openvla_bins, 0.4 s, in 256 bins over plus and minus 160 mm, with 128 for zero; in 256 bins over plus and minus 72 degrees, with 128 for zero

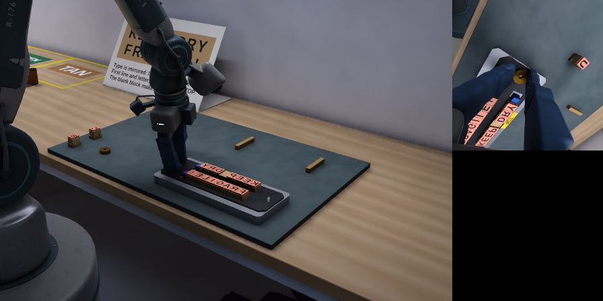R -103 16 1107, 4 81 59, 30 -57 77, 22. Base. Camera 523, 1 -91 -41

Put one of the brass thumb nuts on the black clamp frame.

132 130 125 126 184 153 0 128 128 128
